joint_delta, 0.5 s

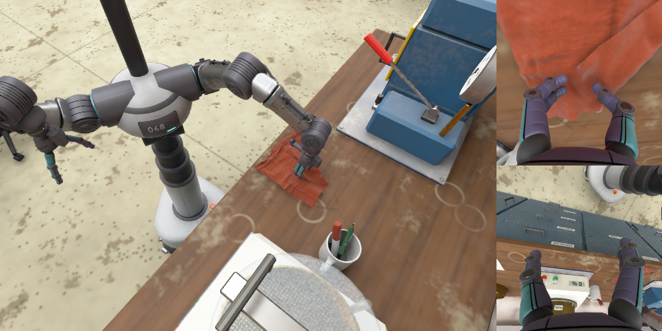R joints 159 56 66 108 -45 -102 -82, 240 -200 224, 13 13 -98, -71 71 0, 83, tips 0 -50 96, 8 49 97, -8 49 97. L joints 130 5 -31 75 23 -60 -113, 385 336 31, 0 0 -100, -24 97 0, 27, tips 0 20 96, 8 -19 97, -8 -18 97. Torso joints 272. Camera 709 -7 738, -49 24 -84, 43 90 1

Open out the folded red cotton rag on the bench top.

L486504512524504539494499t500500500i500500500m500500500
